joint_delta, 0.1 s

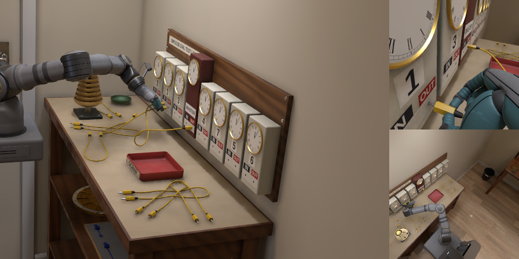R joints 41 69 80 98 61 -93 -18, 602 -21 101, 63 -1 -78, -2 -100 0, 2, tips 15 26 91, 16 44 92, 5 38 53. Torso joints 534. Base. Camera -142 -1950 760, 39 86 -33, 92 -38 9

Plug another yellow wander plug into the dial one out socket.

R498500499495499501498498t504525484i505479483m500500500 B500500500
